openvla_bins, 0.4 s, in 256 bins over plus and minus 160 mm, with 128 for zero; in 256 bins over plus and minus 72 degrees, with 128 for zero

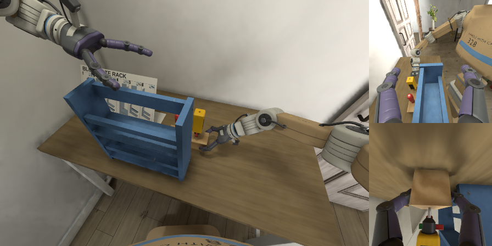R 89 84 708, -68 33 66, -27 72 -64, 63, tips 0 -40 145, 0 40 146. L -119 -130 341, 90 43 7, -30 72 -62, 126, tips 0 74 146, 0 -74 146. Base. Camera 633, 0 -66 -75

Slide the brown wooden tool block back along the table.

166 138 119 128 128 128 96 128 128 128 128 128 128 129 128 128 128 128 128 255 128 128 128 128 128 128 128 128 128
